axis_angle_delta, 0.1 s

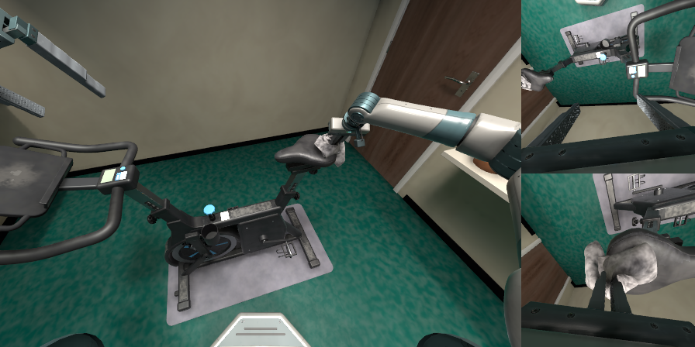R 781 -317 1003, 49 -5 -87, 9 100 0, 10. L 508 397 1325, 45 -12 -88, -18 96 -22, 128. Base. Head 0 47. Camera 135 1 1505, 68 0 -73, 0 -100 0

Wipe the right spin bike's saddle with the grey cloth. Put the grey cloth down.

right position: -5.3 1.0 -0.9; rotation: 0.02 1.00 0.00 2.1; gripper: 0.6
left position: 0.0 0.0 0.0; rotation: 0.68 -0.69 0.25 0.1
base: 0.0 0.0 0.0
